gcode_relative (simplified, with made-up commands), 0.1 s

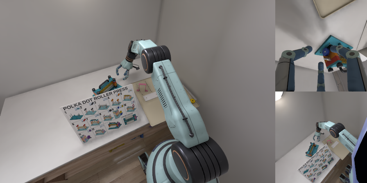R 655 19 90, 1 46 -89, -51 77 39, 57, tips 0 -36 147, 32 18 147, -32 18 147. Base. Head -26 54. Camera 37 178 732, 52 -25 -81, -44 -90 0

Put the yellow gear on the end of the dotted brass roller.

G91 G1 X-15.9 Y-20.2 Z10.3 A-3.8 B0.8 C-1.4 S57.0
